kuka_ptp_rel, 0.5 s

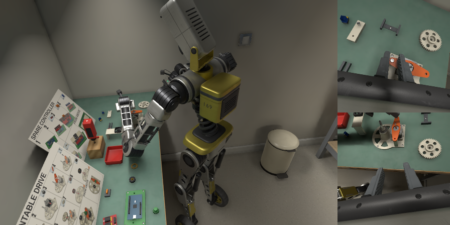R joints 49 46 -67 128 -124 58 11, 376 -26 137, 28 62 -73, 91 -42 -1, 42. L joints 16 32 -23 111 -144 66 2, 503 165 80, 60 -34 -72, -50 -86 0, 18. Torso joints 483. Base. Camera -508 727 902, 58 -53 -61, -71 -70 -6

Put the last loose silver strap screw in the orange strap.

L: PTP_REL {A1 -0.68, A2 2.85, A3 4.03, A4 7.54, A5 3.07, A6 6.11, A7 2.04}
